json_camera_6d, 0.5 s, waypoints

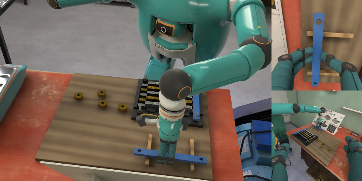R -140 -394 1123, 41 80 -44, -83 12 -55, 126, tips 0 -75 146, 12 74 147, -12 74 147. L 80 169 876, -3 78 63, 12 -62 77, 14, tips 0 16 144, 12 -15 145, -12 -15 145. Base. Camera 725, 3 -78 -63
{"right": {"position": [-0.140, -0.394, 1.123], "rotation": [0.389, -0.594, -0.705, -0.825, 0.116, -0.553], "gripper": 0.126, "thumb": [0.000, -0.075, 0.146], "index": [0.012, 0.074, 0.147], "middle": [-0.012, 0.074, 0.147]}, "left": {"position": [0.080, 0.169, 0.876], "rotation": [-0.992, -0.101, 0.076, 0.122, -0.622, 0.773], "gripper": 0.014, "thumb": [0.000, 0.016, 0.144], "index": [0.012, -0.015, 0.145], "middle": [-0.012, -0.015, 0.145]}, "base": [0.000, 0.000, 0.000]}

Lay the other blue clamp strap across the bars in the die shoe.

{"right": {"position": [-0.140, -0.394, 1.123], "rotation": [0.389, -0.594, -0.704, -0.825, 0.115, -0.553], "gripper": 0.126, "thumb": [0.000, -0.075, 0.146], "index": [0.012, 0.074, 0.147], "middle": [-0.012, 0.074, 0.147]}, "left": {"position": [0.076, 0.114, 0.872], "rotation": [-0.952, -0.216, 0.217, 0.305, -0.592, 0.746], "gripper": 0.000, "thumb": [0.000, -0.006, 0.133], "index": [0.012, 0.002, 0.138], "middle": [-0.012, 0.003, 0.138]}, "base": [0.000, 0.000, 0.000]}
